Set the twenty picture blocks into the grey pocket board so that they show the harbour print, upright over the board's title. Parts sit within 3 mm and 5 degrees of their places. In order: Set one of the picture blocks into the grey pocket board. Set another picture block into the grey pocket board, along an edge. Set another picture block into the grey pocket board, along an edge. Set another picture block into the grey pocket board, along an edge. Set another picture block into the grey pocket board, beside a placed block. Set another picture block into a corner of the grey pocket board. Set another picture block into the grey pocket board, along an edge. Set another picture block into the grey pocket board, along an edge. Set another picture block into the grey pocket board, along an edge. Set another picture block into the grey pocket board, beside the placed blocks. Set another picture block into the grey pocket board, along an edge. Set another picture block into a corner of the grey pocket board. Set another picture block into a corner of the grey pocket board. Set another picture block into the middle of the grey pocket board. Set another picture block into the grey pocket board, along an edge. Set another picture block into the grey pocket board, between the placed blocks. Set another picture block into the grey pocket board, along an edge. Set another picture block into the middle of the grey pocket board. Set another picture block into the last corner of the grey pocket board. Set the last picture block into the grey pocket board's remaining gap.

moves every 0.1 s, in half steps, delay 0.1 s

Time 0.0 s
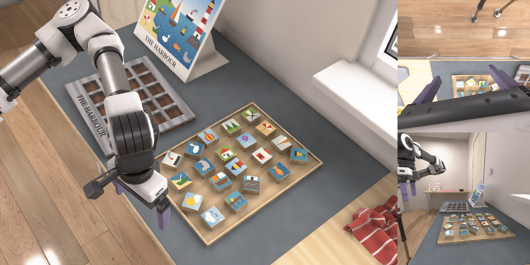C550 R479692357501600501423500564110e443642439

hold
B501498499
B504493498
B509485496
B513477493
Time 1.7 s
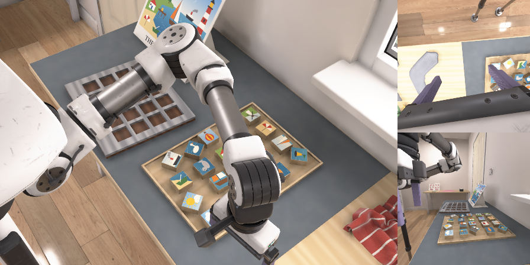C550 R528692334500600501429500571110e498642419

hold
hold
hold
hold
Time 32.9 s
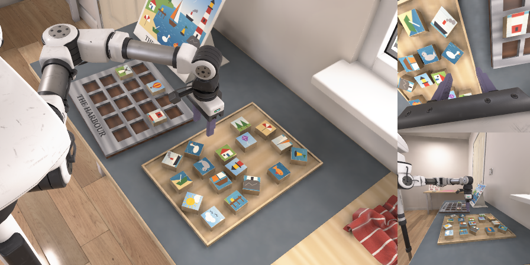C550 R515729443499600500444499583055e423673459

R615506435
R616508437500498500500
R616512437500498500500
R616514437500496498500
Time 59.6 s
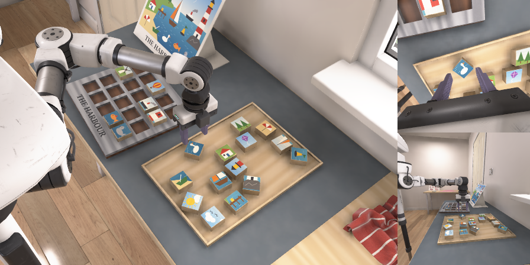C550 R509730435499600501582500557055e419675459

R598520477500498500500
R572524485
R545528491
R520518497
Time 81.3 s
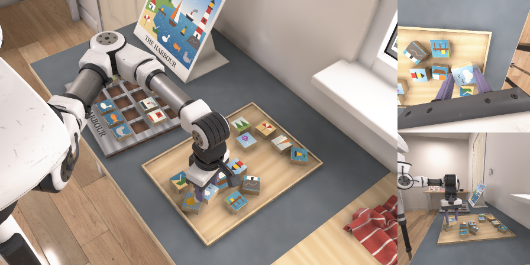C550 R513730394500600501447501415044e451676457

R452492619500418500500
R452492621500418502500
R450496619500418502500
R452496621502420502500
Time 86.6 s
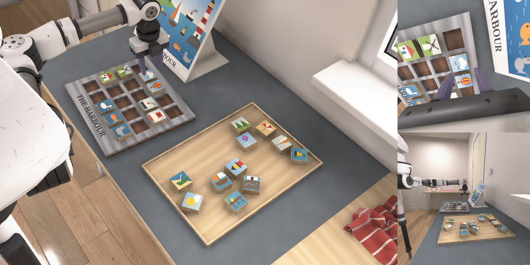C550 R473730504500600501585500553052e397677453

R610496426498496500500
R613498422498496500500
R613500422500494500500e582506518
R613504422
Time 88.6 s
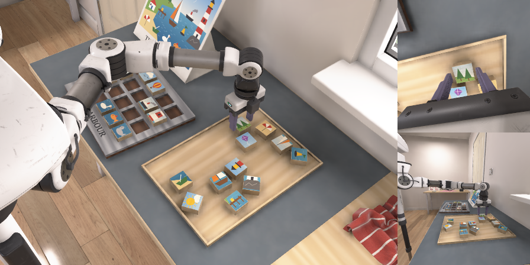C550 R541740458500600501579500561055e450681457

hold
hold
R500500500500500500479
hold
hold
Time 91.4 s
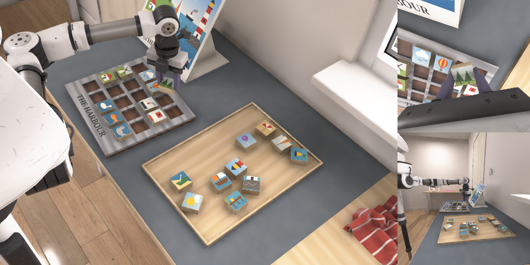C550 R482728486500600500589500455044e398676453

R391510552500560500500
R404512547500554500500e449508472
R431516535500540502500e469514481
R457522521500524502500e482510489
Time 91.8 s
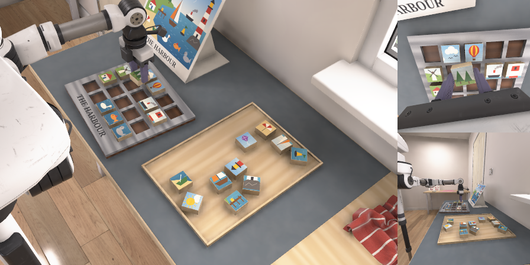C550 R460730497500600500563500422044e385676447

R481532509500512500500e491512493
R494536503e495520495
R500526500e500516498
Re500504500
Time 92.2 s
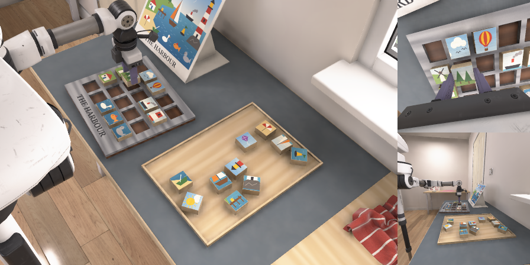C550 R454736500500600500554500416044e382680445

hold
hold
hold
hold
R500502500
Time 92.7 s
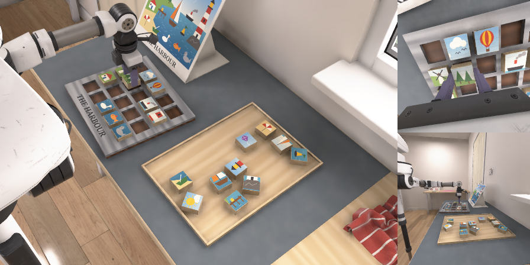C550 R454737500500600500554500416044e382680445

R502504500
R502508500
R502510500
R500512500
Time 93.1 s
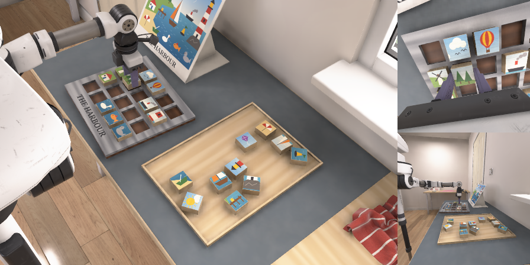C550 R454738500500600500554500416044e382681445

R500512500
R500512500
R500508500
R500504500
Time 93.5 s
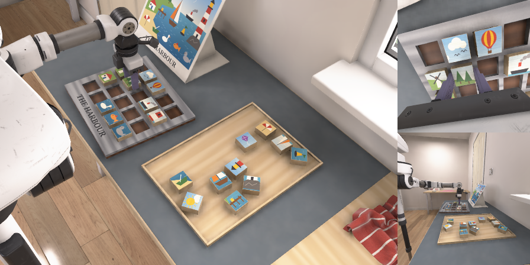C550 R454741500500600500554500416044e383682445

hold
hold
R500502500500500500510
R500502500500500500504
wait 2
R500500500
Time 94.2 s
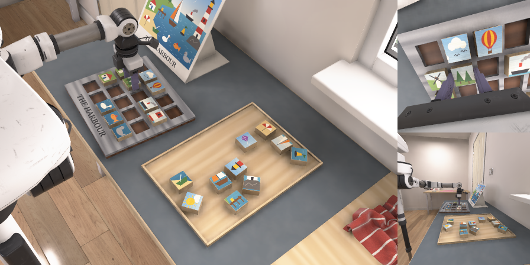C550 R454741500500600500554500416052e382682445

hold
hold
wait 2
R500486500
R500472500
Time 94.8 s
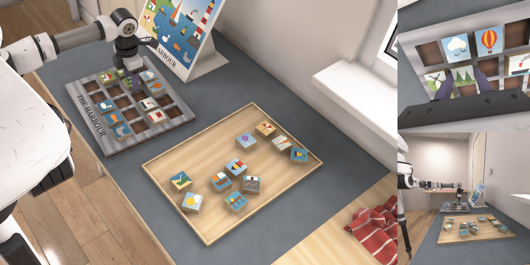C550 R454741500500600500554500416048e382682445

R500460500
R502458500
R511464494
R526474484500500500507
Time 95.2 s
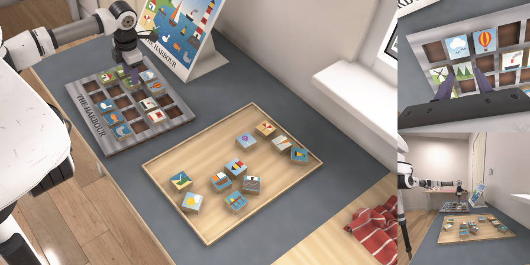C550 R454734500500600500554500416048e382678445

R551484466
R575488452
R594492441500498500500
R601494436e555502528
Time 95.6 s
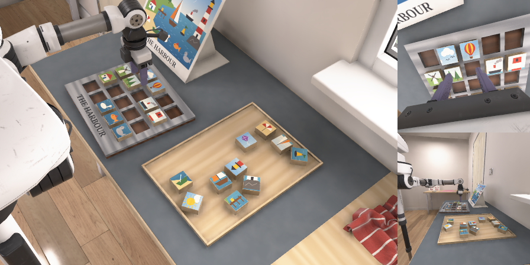C550 R464730494500600500554500416055e386676448

R605496433500498500500e565502530
R605498431500498500500e571502529
R603500431e575502527
R603500431500498500500e585500525
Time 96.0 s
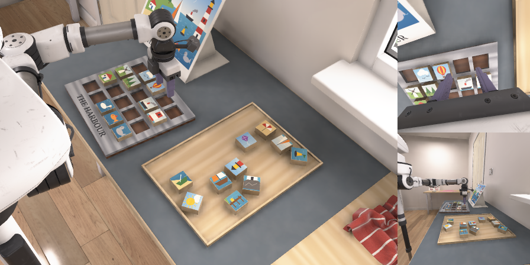C550 R486729480499600501555501417055e399676454

R603504433e591502522
R605506433e594506518
R605506433500498498500
R603508433
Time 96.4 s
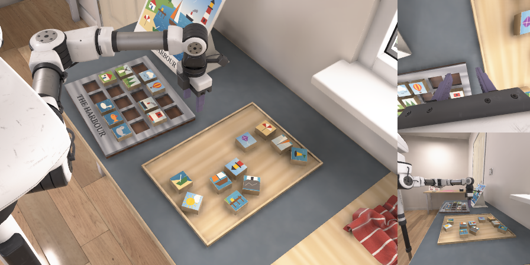C550 R507729466499600501556501417055e418677458

R603512433498498500500
R603512433
R597514436500498500500
R586516444
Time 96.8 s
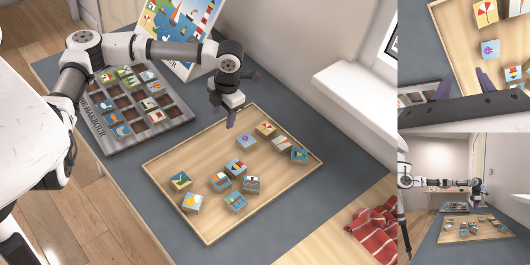C550 R529731452499600500557501418055e439677459

R563520460
R538524474
R519516489
hold
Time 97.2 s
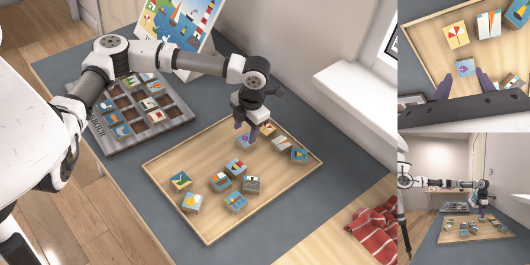C550 R543735443499600500558501418055e454678456

hold
hold
R500500500
R500502500
R500508500
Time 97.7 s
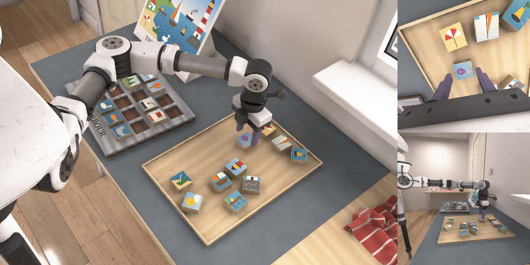C550 R544736442500600500558501418055e454679456

R500518498
R500528498
R500532500
R500522500
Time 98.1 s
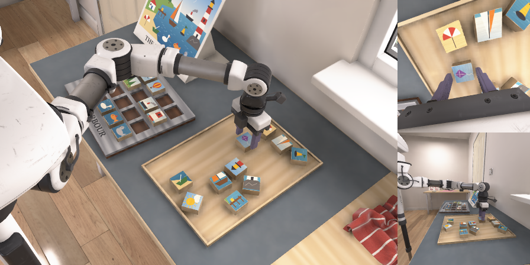C550 R544740442500600500558501418055e454680456

hold
hold
R500498500500498500479
hold
R500500500500500500500
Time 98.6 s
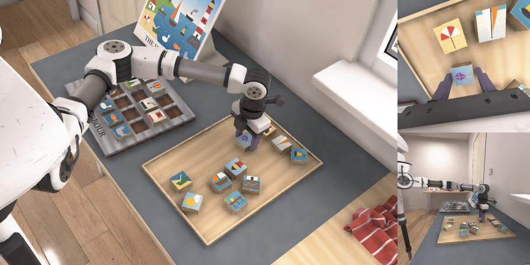C550 R544742442500600500558501419055e454682456

hold
hold
hold
hold
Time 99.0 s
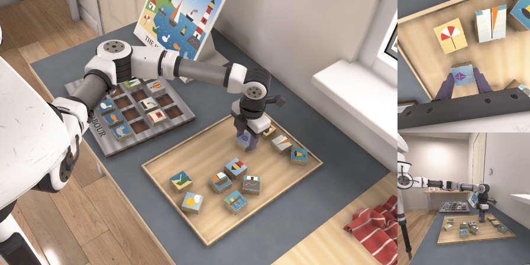C550 R544742442500600500558501419044e454682456

hold
R500486500
R500472500
R500456502
R498450502500502500500
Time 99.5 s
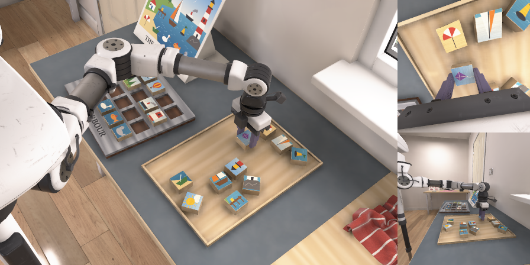C550 R544738442500600500558501419044e454680456

R487456510500510500500e488486504
R473468520500522500500
R443478537500542500500
R417482553500560500500
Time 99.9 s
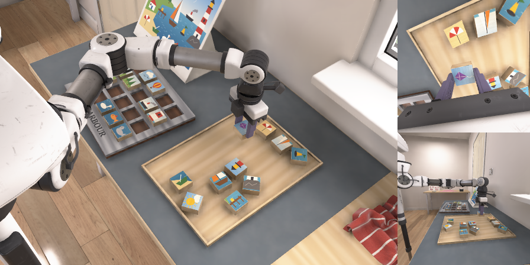C550 R540730445500600501549501413044e452677457

R397486567498574500500
R390492574498584500500
R388496576500586500500e387500500
R386498575500586502500e394506492
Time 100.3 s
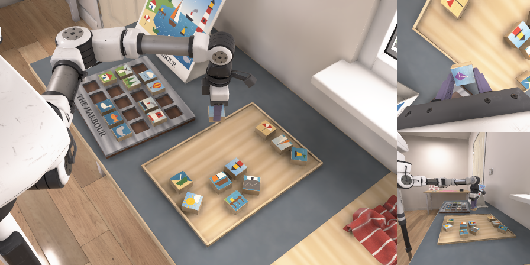C550 R518728459500600500496500400044e431675459

R386502575500588502500e397506486
R388504574500588500500
R393510569500582500500
R405512564500572502500
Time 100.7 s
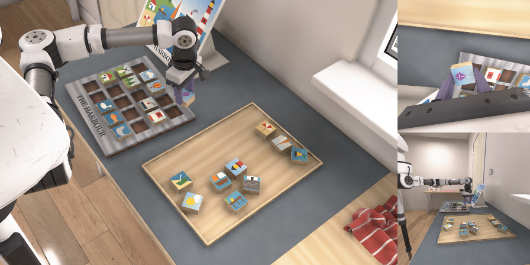C550 R495728475500600500439500421044e409676457

R430518547500554502500
R458524529500534500500
R480534511500516500500
R492538503
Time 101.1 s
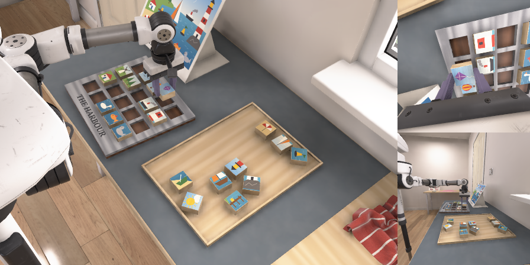C550 R482733483499600500416500446044e397677453

R500528500
hold
hold
hold
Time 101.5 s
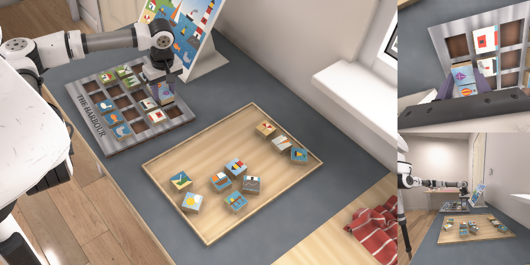C550 R481737483499600500415499447044e397679453

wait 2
R502502500
R502504500
R500508500
R500510500
R500512500
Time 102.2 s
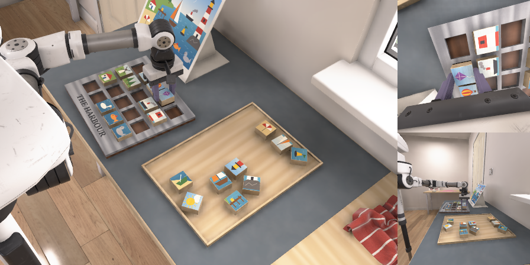C550 R482738483499600500415499447044e397679453

R500512500
R500510500
R500506500
hold
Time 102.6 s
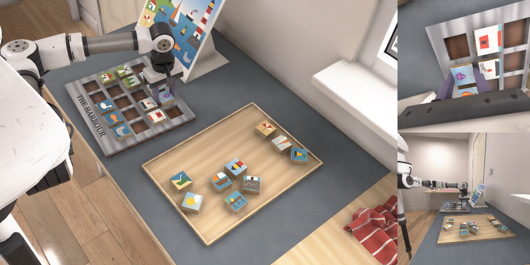C550 R482740483499600500415499447044e397681453

hold
R500500500500502500510
R500500500500502500504
R500500500500500500500
hold
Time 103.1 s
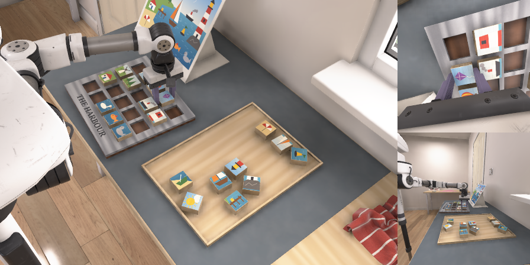C550 R482741483499600500415499447046e397681453

hold
hold
hold
R500488500
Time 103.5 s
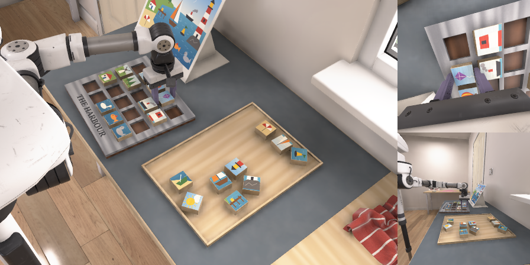C550 R482741483499600500415499447048e397681453

R500474500
R500462502
R502456500
R514462496e513488506
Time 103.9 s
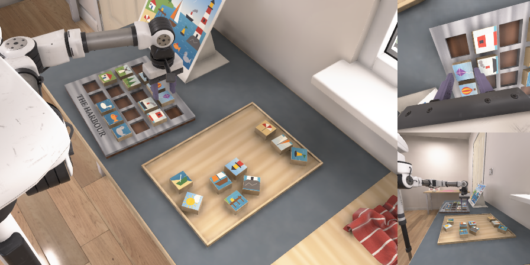C550 R482735483499600500415500447048e397678453

R531472489500498500507
R559482479500496500500
R586488468500494500500
R605492459500492500500
